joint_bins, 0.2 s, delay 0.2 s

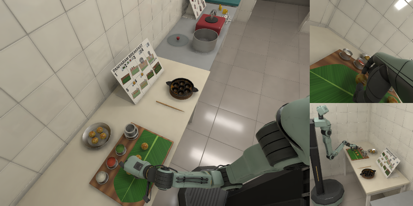R joints -32 -1 121 -30 -71 33, 564 199 45, 33 1 -94, 94 -6 33, 19, tips 23 30 128, 23 82 131, 8 54 78, -13 51 69. Torso joints 580. Base. Camera 305 324 950, 31 -51 -80, -88 -46 -4

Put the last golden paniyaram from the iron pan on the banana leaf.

129 129 125 128 131 129 33 128 128 128 128 128 128 128 128 128 128 128 128 128 128 128 128
